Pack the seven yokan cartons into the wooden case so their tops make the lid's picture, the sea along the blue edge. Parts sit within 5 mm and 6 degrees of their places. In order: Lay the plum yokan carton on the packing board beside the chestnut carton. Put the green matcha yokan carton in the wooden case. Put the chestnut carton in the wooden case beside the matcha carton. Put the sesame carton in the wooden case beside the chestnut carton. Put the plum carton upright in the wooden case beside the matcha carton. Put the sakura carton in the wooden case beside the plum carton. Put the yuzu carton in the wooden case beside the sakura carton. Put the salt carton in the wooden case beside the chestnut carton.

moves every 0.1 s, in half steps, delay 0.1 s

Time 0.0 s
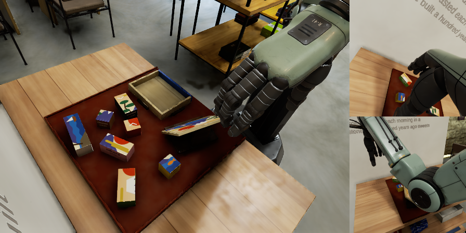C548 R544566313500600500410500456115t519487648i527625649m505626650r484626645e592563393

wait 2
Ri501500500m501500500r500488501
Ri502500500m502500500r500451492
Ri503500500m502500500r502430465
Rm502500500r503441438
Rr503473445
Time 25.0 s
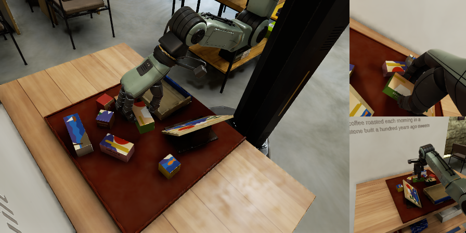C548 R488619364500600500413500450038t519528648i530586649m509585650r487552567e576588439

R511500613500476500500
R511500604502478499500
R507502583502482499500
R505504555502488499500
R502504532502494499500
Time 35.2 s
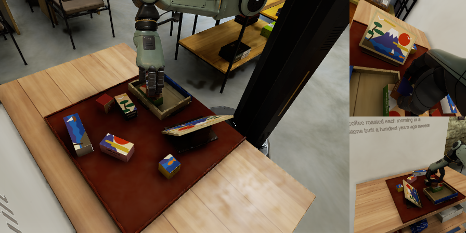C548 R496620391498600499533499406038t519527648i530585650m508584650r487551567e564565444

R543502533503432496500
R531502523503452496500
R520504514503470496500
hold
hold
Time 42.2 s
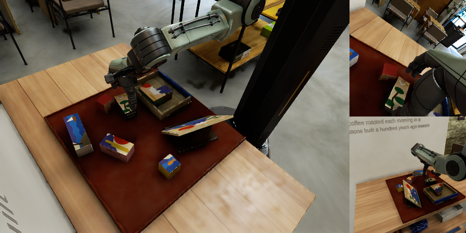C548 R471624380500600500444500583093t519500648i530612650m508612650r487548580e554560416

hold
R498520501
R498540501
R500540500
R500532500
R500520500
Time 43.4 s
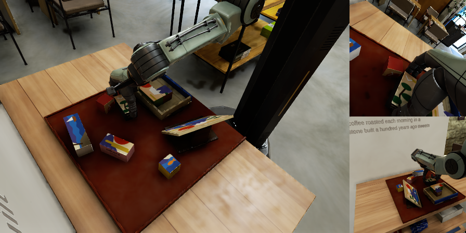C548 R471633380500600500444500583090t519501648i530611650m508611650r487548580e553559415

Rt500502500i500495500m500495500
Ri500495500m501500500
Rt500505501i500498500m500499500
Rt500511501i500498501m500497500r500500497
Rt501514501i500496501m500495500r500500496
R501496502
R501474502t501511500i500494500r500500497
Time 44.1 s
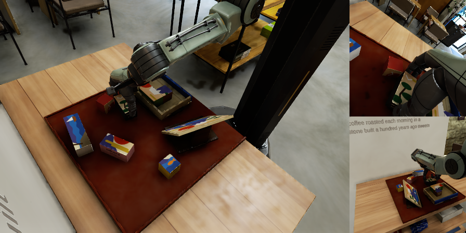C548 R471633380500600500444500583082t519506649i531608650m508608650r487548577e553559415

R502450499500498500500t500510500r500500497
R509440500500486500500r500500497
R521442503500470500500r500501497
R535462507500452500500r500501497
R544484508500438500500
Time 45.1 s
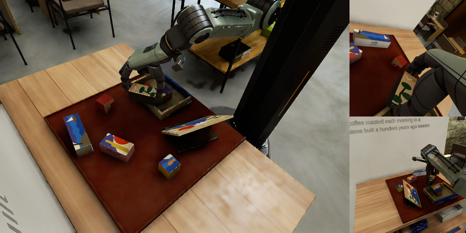C548 R489619382500600501401500510081t519506649i531607650m508607650r487550568e583574444

R546500507497436499500
R544500508497438499500
R543502506499438498500
R542502504500442500500
R533502504500454500500
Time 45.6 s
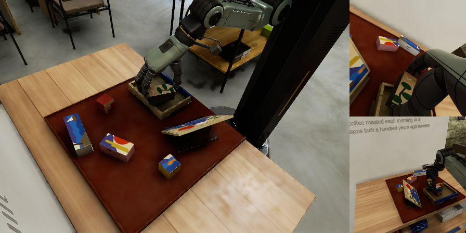C548 R500619384500600500411500455081t519506649i531607650m508607650r487552567e593575453

R522502505499468498500
R512504503499482498500
hold
hold
R500498500499500498500
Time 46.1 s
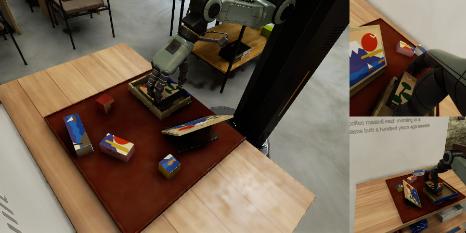C548 R506620384499600500426500433081t519506649i531607650m508607650r487552567e597575455

hold
hold
R501506502
R504514503499500503500
R504516505
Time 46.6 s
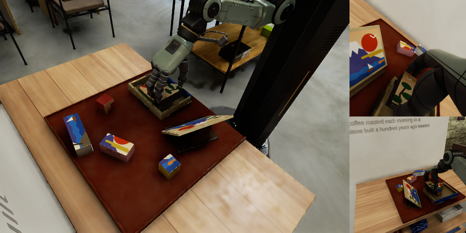C548 R506621384500600500426500433081t519506649i531607650m508607650r487552567e597575455

R503516505498500501500
R500516504
R499516503t501510500i499494500
R500518500
R499520498
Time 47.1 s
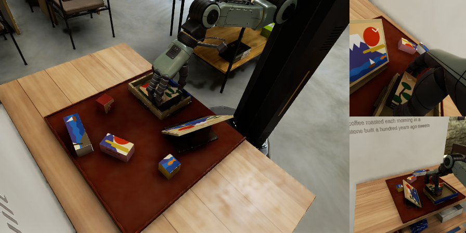C548 R507626386499600499426499433081t519506649i531607650m508607650r487552567e599575456

R498522496
R498522496
R499514498
hold
hold
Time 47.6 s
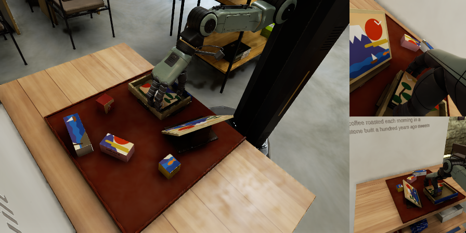C548 R506632385499600499426498433081t520506649i530607650m508607650r487552567e598575456

Rt501510500i499495500
R500502500t500504500i500498500m500498500
R500500500t500499500i501500500m500501500
R500494500i500501500
R498476501i500501500m500501500
R493460499504498503500t500499500i500501500m500501500
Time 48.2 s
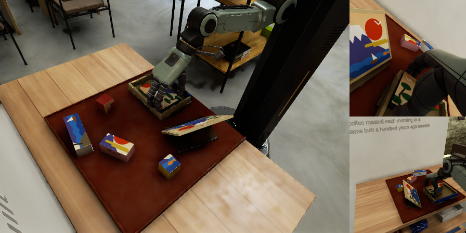C548 R506631385499600499426498433085t520504649i531608650m508608650r487552567e598575456

R473468495512496510500t500498500i500502500m500502500r500500501
R446484491520492519500t500497500i500504500m500504500r500498505
R417496485530488530500t500497500m500503500r500498506
R396502479539486539500r500499506
R387504479542486544500r500499506
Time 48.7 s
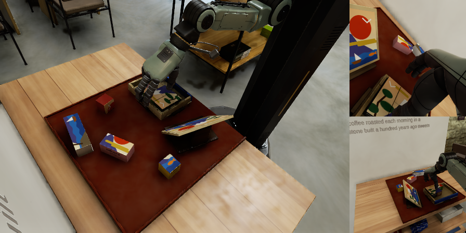C548 R494625384484598513430498428090t520502649i531611650m508612650r487550571e590575451

R384504481541484547500r500499506
R391504482536484547500r500498505
R402504486530486543500
R429506488522488531500
R456506492515492522500
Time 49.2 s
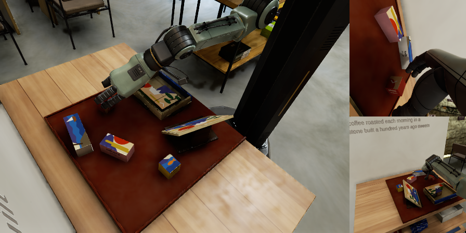C548 R459625380442570541442500419092t520500649i531612650m508612650r487548580e573572436

R481504498
hold
R500500500
hold
R500502500t500501500i500498500m500499500
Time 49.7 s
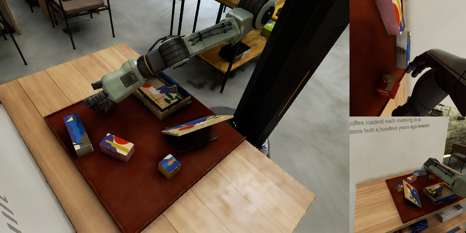C548 R455625379437564543444500417092t520500649i531612650m508612650r487548580e572572435

R500514500496498497500t500505500i500495500m500495500
R501528502496500495500t500508500i500492500m500492500
R499534503497500495500t500510500i500490500m500490500
R498534501497500495500t500511500i500489500m500489500
R500532500t500511500i500489500m500489500
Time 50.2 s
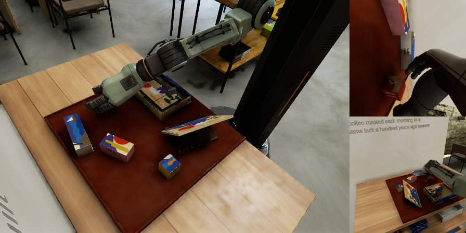C548 R455632379439567541444500417073t520509649i531602650m508602650r487548580e570571435

R502526499t500510500i500495500m500495500
Rt500503500i500495500m500495500
R500502500t500502500
Rt500500499i500499500m500498500
Rt500505499i500497500m500497499r500501498
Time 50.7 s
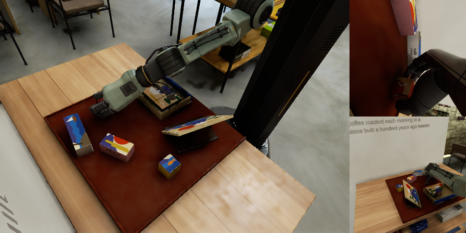C548 R455636379439568541444500417053t520520649i531592650m508592650r487548580e569571434

Rt500502500m500498500r500501500
Rt500504501i500495500m500495500r500500501
Rt500503500i500495500m500495500
Rt500504500i500495500m500495500
Rt499504500i500495500m500495500
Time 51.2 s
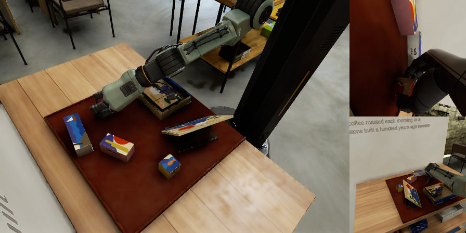C548 R455636379439568541444500417043t520524649i531586650m508587650r487548580e569571434

Rt499499500i500495500m500495500
Rt500501500i500499500m500499500
Rt501505499i500499499m500499499r500500499
Rt501511498i500498499m500499499r500500496
Rt501512498i500496499m500497499
R500496500m500496499r500500496
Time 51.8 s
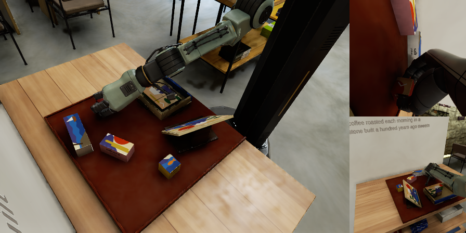C548 R455636379439568541444500417039t520525648i531584650m508584650r487548579e569571434

R500480500497500499500i499494499m500495499r500500497
R500466500496500495500r500500497
R500470504491504487500r500500497
R500482504483508475500r500501497
R498488505476510465500
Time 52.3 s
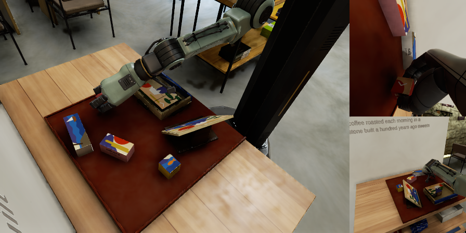C548 R456631379443573539443499418038t520526648i531584650m508584650r487548573e570571435

R498494505472510460500r500501497
R499494507466512459500
R500496509464512458500r500501497
R500496509461512457500
R500498509460514455500
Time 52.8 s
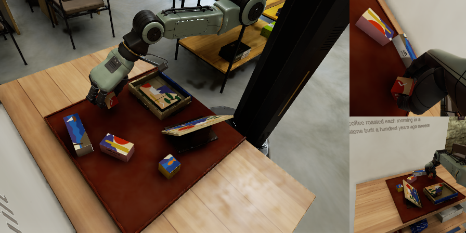C548 R457630380478596518435499424038t520526648i531584650m508584650r487550569e562569436

R498500510460514455500r500502499
R499502512459512458500
R501502511456512461500
R502504513456514461500
R503504512457514463500
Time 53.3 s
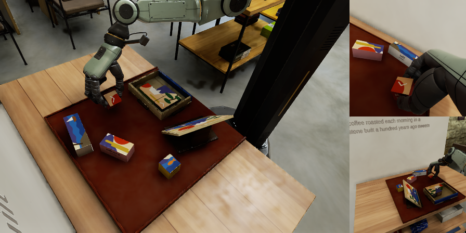C548 R459631381522594474425499434038t520526648i531584650m508584650r487552567e547564441

R503504510458512465500
R502514508466510472500
R501522506479508484500
R501526502489504492500e475490503
R500526500
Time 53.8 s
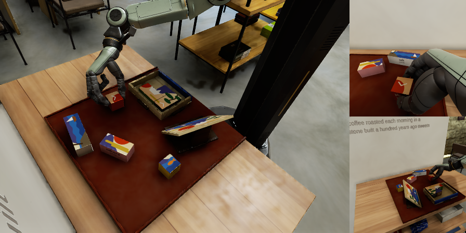C548 R460634382539574445419500441038t520526648i531583650m508584650r487552567e537559445

R502520499500500500500
hold
hold
Ri500495499
R500502500t500504500i500498500m500498500
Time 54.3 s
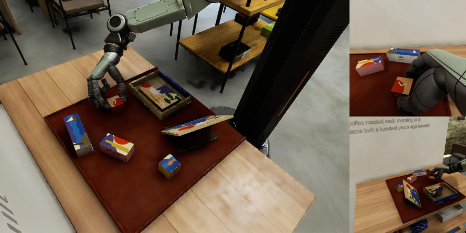C548 R461637382540573444419500441038t520526648i531583650m508584650r487552567e535558445

R500500500t500499500i500501500m500501500
R500494500
R500474500i500501500
R500452500503500501500t500499500i500501500m500501500
R501448497510500506500t500498500i500502500m500502500
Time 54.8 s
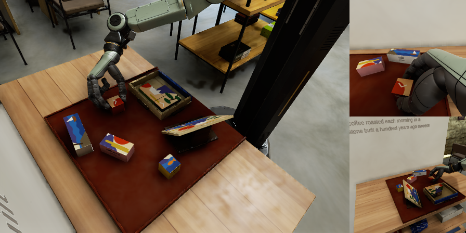C548 R460633382540573445419500441041t520524649i531585650m508585650r487552567e539561445

R505454496515498513500t500496500i500504500m500504500
R507466492524498517500t500498500i500504500m500505500r500498504
R507480488535500525500i500503500r500498506
R507490488543500533500i500502500r500499506
R509494487545500533500r500499507
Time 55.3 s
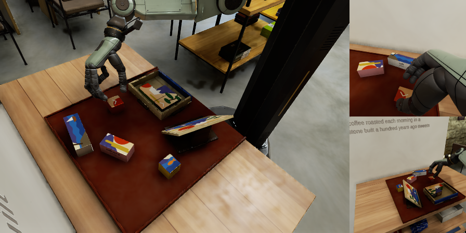C548 R461624381525590465419500441049t519522649i531590650m509591650r487550572e553568442

R509496487545500533500r500499506
R505498488538498528500r500498505
R505502491528498520500
R502502495515500513500
hold
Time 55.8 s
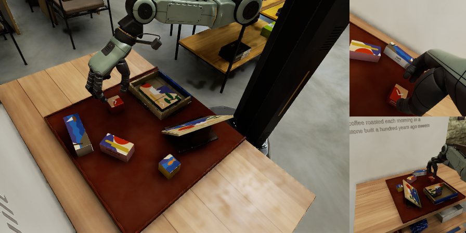C548 R462624380502600497419500441050t519522649i531590650m509591650r487548579e561570438

hold
R500504500
R501522502
R502538504502500499500
R501542502
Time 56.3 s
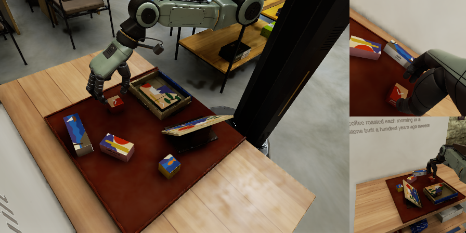C548 R462626380499600500419499441050t520522649i531590650m509591650r487548579e562570438

R500534500
R500518500
R501506502
hold
hold
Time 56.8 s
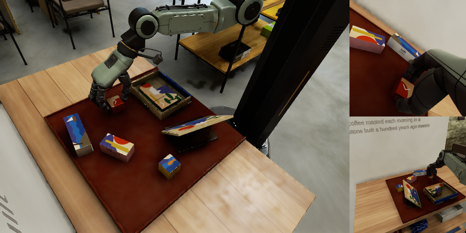C548 R462634380500600500419500441050t520522649i531590650m509591650r487548579e561570438

Rt500502500i500498500m500498500
Rt500505500i500495500m500494500
Ri500495500
Rt500504500i500495500m500494500
Rt500499500i500495500m500494500
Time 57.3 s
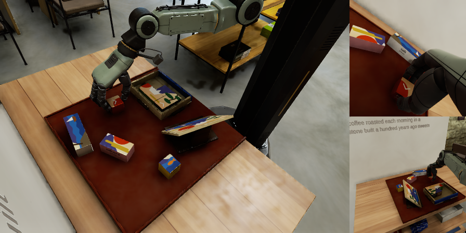C548 R462634380500600500419500441041t520525649i531586650m509586650r487548579e561570438

Rt499500500i500499500m500499500
Rt500505499i500499499m500499499
Rt501511498i499498499m499498498r500500497
R500496500t501512498i499496499m499496498r500500496
R500476500t501510498i499495499
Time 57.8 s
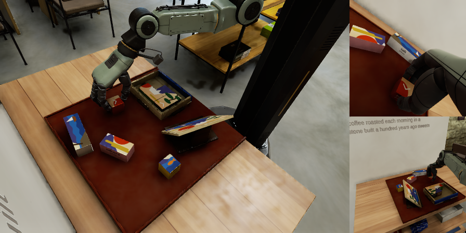C548 R462633380500600500419500441038t520526648i530584650m508584650r487548577e562570438

R502454504i500494499m500495499r500500497
R512442516500498500500r500500497
R523442533500496500500r500500497
R538460559500492500500r500501497
R552482579499490498500i499495499r500501497
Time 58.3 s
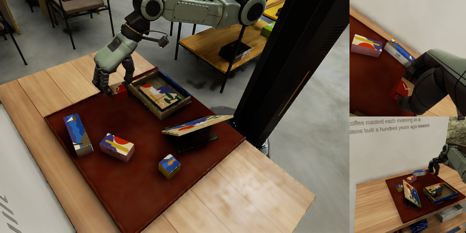C548 R466621386499600500421499439038t520526648i531584650m508584650r487548573e565571440

R557496584499490498500
R550500576501490497500r500501497
R536504556501492497500
R523504533
R511504517502498499500r500502499
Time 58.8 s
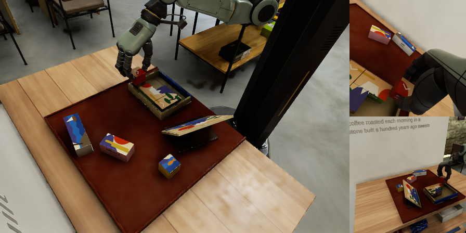C548 R478620404500600499426499433038t520526648i530584650m508584650r487550568e580575449

hold
hold
hold
R500508500
R503518501
